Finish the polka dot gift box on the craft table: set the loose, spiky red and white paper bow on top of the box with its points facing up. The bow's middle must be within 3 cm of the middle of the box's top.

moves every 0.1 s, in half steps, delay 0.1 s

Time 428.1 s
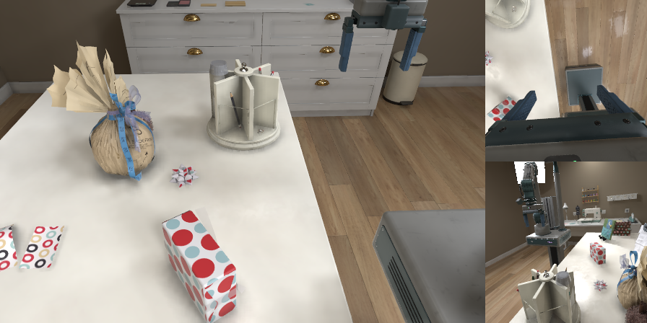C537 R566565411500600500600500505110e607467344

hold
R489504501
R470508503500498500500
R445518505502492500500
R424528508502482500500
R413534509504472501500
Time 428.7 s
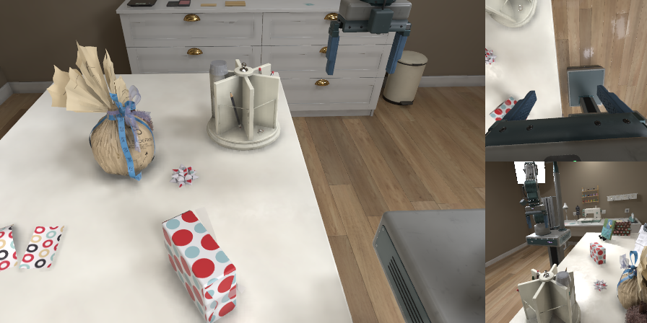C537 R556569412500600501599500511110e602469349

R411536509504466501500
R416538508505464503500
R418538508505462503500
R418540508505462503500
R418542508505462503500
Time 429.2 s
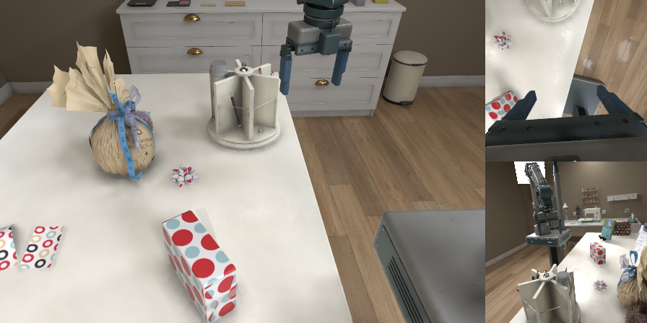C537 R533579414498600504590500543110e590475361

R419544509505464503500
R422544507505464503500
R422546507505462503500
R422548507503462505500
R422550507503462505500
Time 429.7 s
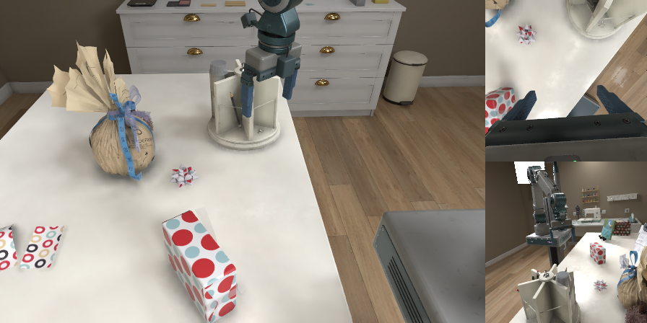C537 R512591416493600506570500571110e578485371

R424552506505462505500
R426552506505464505500
R428554507503464505500
R428556507503462505500
R428560507503462505500
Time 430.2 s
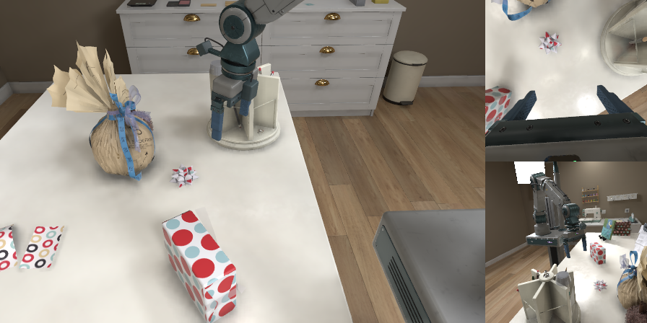C537 R492605418488599506542500591110e566500381

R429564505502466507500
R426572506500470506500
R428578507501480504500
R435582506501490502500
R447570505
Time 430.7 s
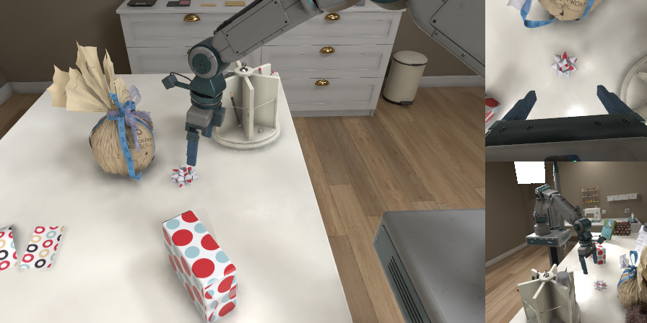C537 R473625420483599503520500598110e553523387

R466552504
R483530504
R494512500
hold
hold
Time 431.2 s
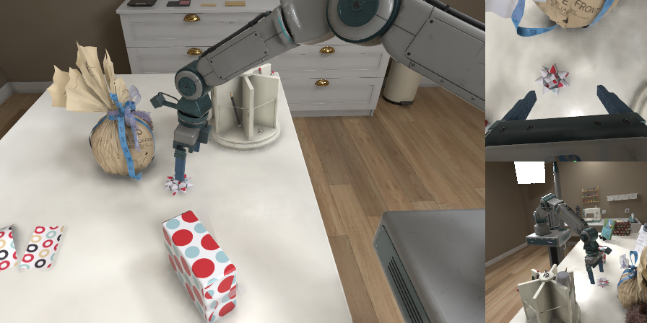C537 R468632420483598503520500598110e548532387

hold
hold
R495500488500504500500
R486500474500506500500
R476500455500512500500
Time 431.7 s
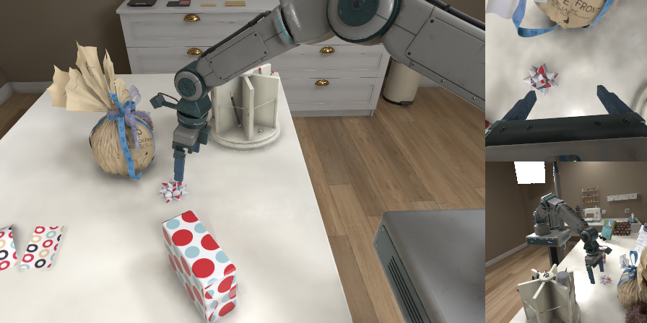C537 R467633418483598504522500597110e547531385

R472500446500516500500
R475500451500512500500
R482500465500506500500
R492502482
R498500493
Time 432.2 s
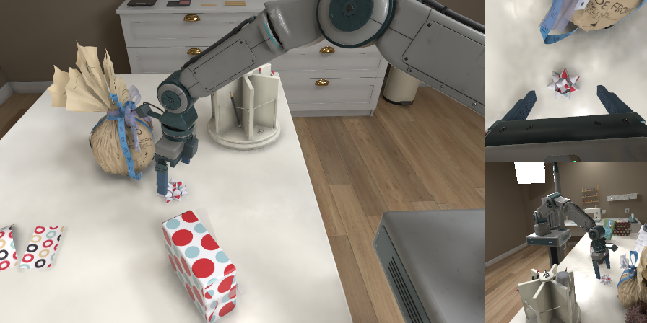C537 R461633407483598505531500595110e542530379

hold
hold
R498512500
R496526499
R496540499
R496544501
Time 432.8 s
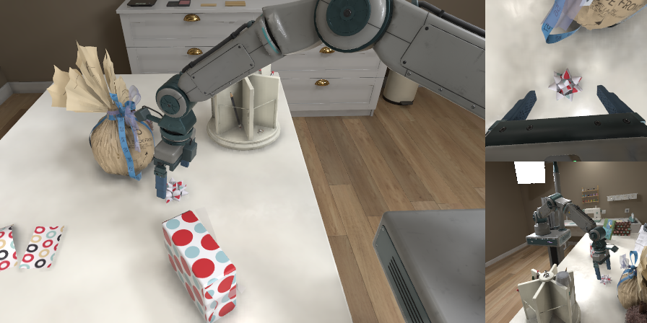C537 R461636407483598505530500595110e541534379

R498540501
R496526501
R498512500500500500500
hold
hold
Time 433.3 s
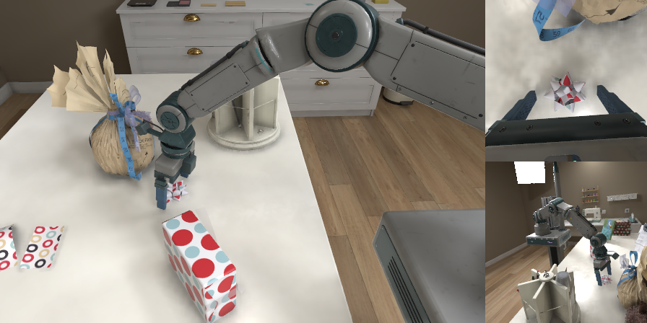C537 R460644407484599505531500595110e540539379

R500498500500500500460
R500498500500500500460
R500500500500500500460
R500500500500500500487
hold
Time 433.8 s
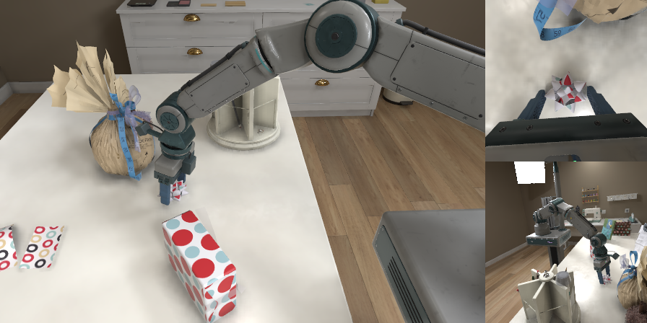C537 R460644407484599505531500595072e540539379

hold
hold
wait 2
R503484497
R506464493
R510434486
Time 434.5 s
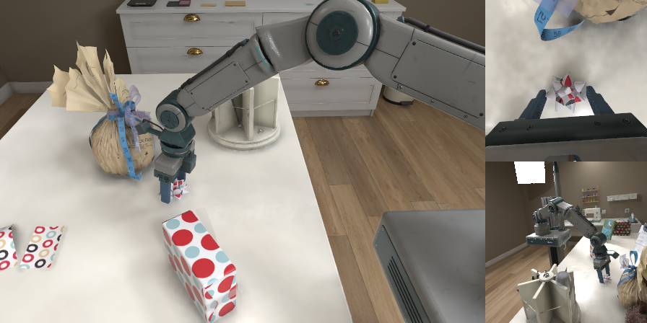C537 R460640407484599505530500595072e540535378

R514416479
R518404467
R523404456
R524410444
R527418435
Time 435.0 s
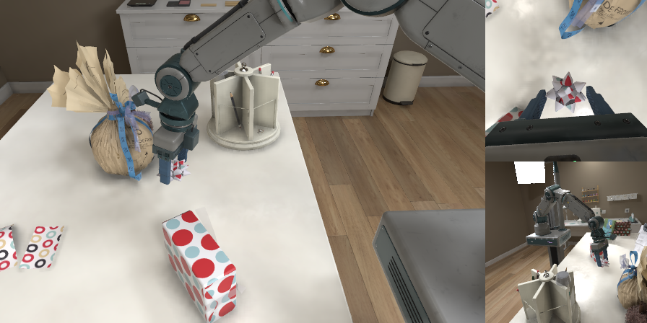C537 R465617397483598505531500595072e547513373

R528430422
R530440415
R532454407
R533468401
R535482400
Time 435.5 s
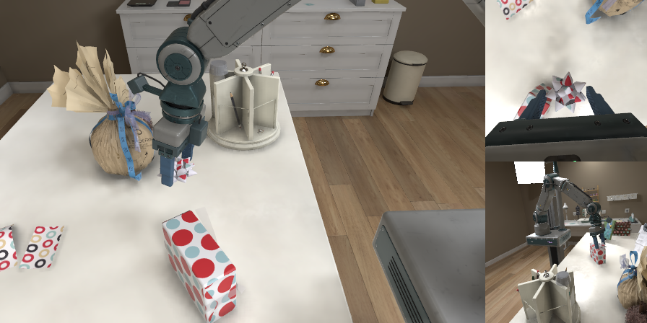C537 R473602374483598505531500595072e555495359

R535492400
R534504403
R533510409
R526512430
R518510453
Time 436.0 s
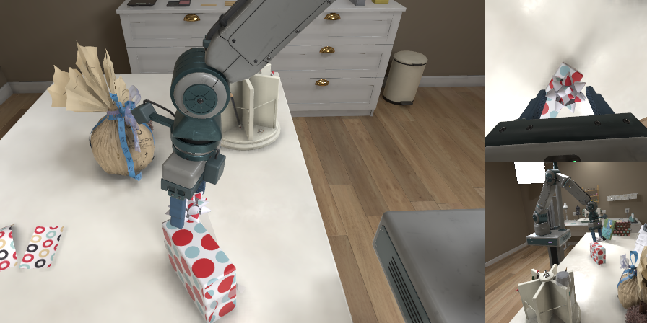C537 R481603350483598506531500595072e558488347

R510508478
hold
hold
hold
R503514495
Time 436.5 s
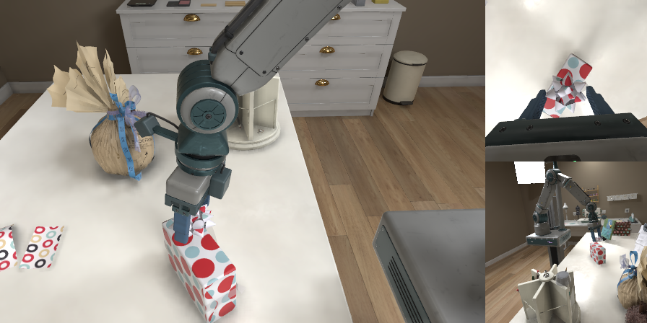C537 R483604347484599505531500595072e558488345

R505528489
R505538489
R504540491
R503534497
R500524498
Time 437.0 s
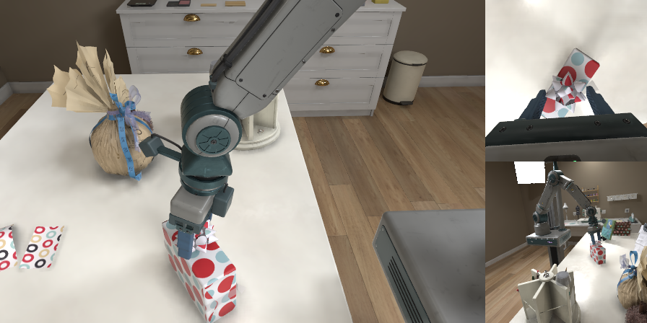C537 R484613345484599505531500595072e554491344

R500512498
hold
hold
R500500500500500500500
hold
hold
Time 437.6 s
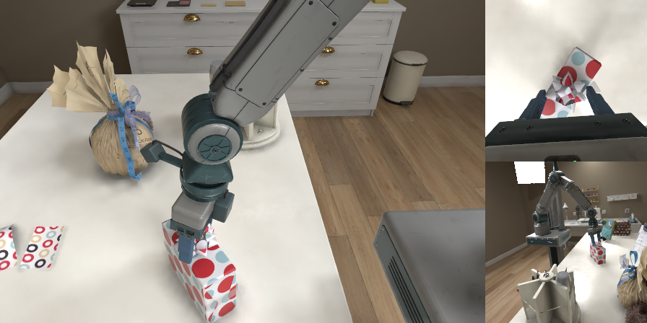C537 R484614345484598506531499595072e553491344

hold
R500500500500500500538
hold
hold
hold
hold
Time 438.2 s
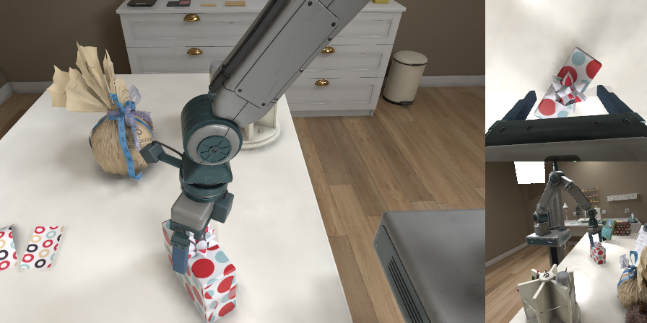C537 R483614345484598506531499595110e553491344

R502490499498500500500
R507476498
R515450498498500500500
R524428496
R536416495
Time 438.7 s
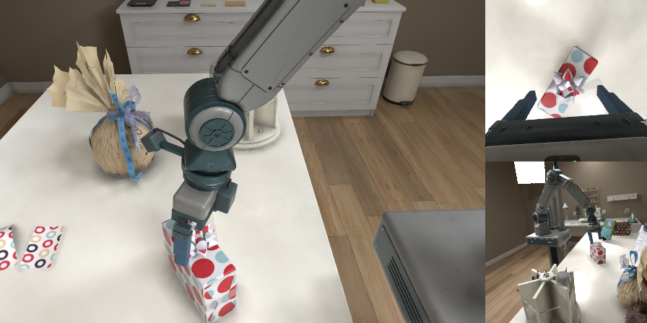C537 R486604344484599505531500595110e560486344

R548420491
R545436493
R536456495
R521478497
hold
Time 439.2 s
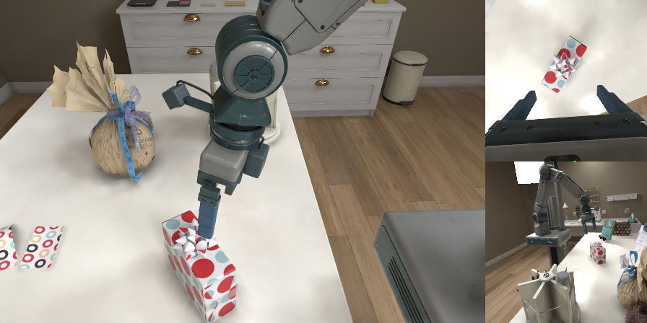C537 R496590343484599505531500595110e574476341

hold
hold
hold
hold
hold
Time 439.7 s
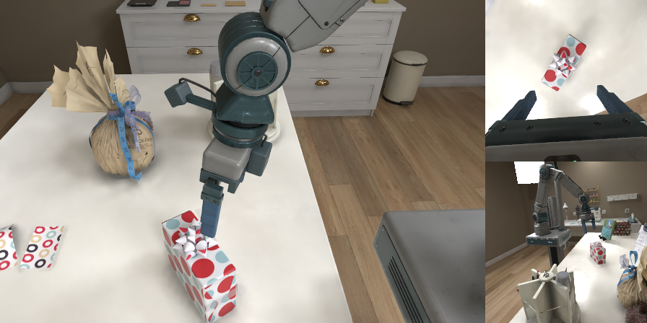C537 R496590343484599505531500595110e574476341

hold
hold
hold
hold
hold
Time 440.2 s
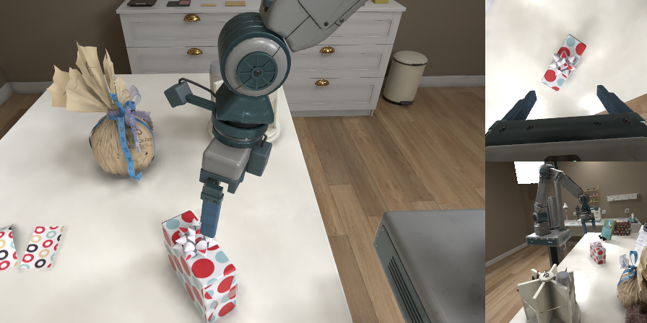C537 R496590343484599505531500595110e574476341

done
